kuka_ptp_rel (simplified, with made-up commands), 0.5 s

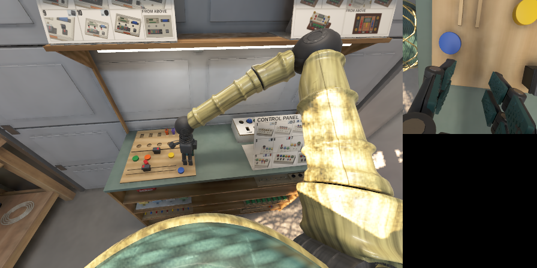R joints 117 25 50 122 -81 -55 9, 575 -21 913, 0 0 -100, 97 -23 0, 51. Torso joints 666. Base. Head -10 44. Camera 131 -15 1518, 71 -12 -69, -17 -98 0

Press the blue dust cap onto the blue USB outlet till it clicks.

PTP_REL {A1 -1.79, A2 -5.46, A3 0.88, A4 0.73, A5 -2.06, A6 2.07, A7 7.58}
